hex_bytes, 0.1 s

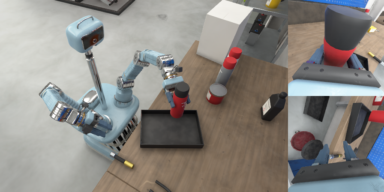R -186 801 433, 76 65 -6, 64 -72 28, 47. L 167 699 522, 29 34 -89, -95 0 -31, 68. Camera 1781, 0 78 63, 100 1 0

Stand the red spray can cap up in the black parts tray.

74E7FC8258C18026AA8107B283885280080080061F
